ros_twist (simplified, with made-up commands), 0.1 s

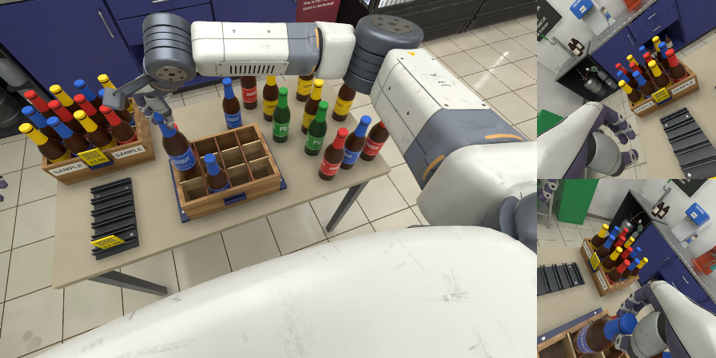R 558 63 328, 0 0 -100, 83 56 0, 21, tips 16 25 125, 25 61 126, 7 61 126, -10 43 56, -22 42 51. L 501 400 312, 0 0 -100, -98 -18 0, 13, tips 15 -33 125, 24 -61 126, 7 -61 126, -10 -40 66, -21 -39 59. Base. Head -20 61. Camera 113 -23 745, 46 -17 -87, -35 -94 0

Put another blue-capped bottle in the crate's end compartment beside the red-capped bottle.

right_twist: {linear: {x: 0.013, y: 0.007, z: -0.064}, angular: {x: 0.00, y: 0.00, z: 0.00}}
right_gripper: {position: 0.005}
right_thumb: {thumb_x: 0.000, thumb_y: 0.000, thumb_z: 0.000}
right_index: {index_x: 0.000, index_y: 0.000, index_z: 0.000}
right_middle: {middle_x: 0.000, middle_y: 0.000, middle_z: 0.000}
right_ring: {ring_x: 0.000, ring_y: 0.000, ring_z: 0.000}
right_little: {little_x: 0.000, little_y: 0.000, little_z: 0.000}
left_twist: {linear: {x: 0.000, y: 0.000, z: 0.000}, angular: {x: 0.00, y: 0.00, z: 0.00}}
left_gripper: {position: 0.013}
left_thumb: {thumb_x: 0.000, thumb_y: 0.000, thumb_z: 0.000}
left_index: {index_x: 0.000, index_y: 0.000, index_z: 0.000}
left_middle: {middle_x: 0.000, middle_y: 0.000, middle_z: 0.000}
left_ring: {ring_x: 0.000, ring_y: 0.000, ring_z: 0.000}
left_little: {little_x: 0.000, little_y: 0.000, little_z: 0.000}
cmd_vel: {linear: {x: 0.000, y: 0.000}, angular: {z: 0.00}}
head: {pan: 0.00, tilt: 0.00}
